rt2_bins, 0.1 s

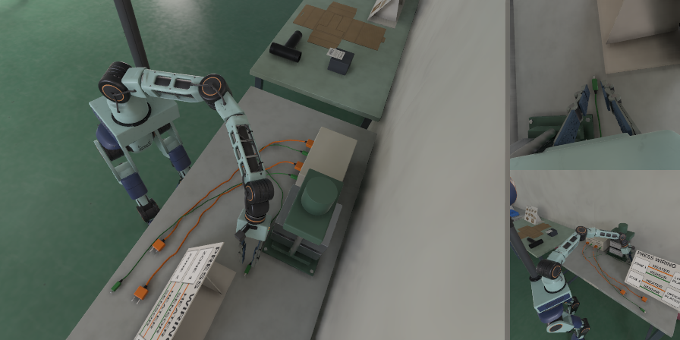R 734 -1 70, 28 -34 -90, -85 -52 -7, 29. Base. Camera 923 -223 1071, -37 40 -84, 66 74 6

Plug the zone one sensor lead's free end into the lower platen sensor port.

0 129 128 126 128 128 129 202 128 128 128
